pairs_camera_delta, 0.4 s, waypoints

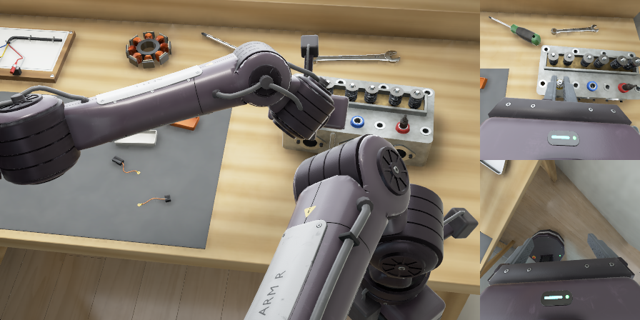R 153 188 742, 4 61 79, 60 62 -50, 110. L 118 -82 1053, 18 -7 98, 97 15 -17, 12. Camera 875, -4 -61 -79

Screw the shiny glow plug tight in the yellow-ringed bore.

R: position x=+0 y=+0 z=+0 rotation rx=+0.0 ry=+0.1 rz=+0.0 | L: position x=-1 y=-1 z=-1 rotation rx=+0.7 ry=+11.0 rz=+14.1 grip=-12
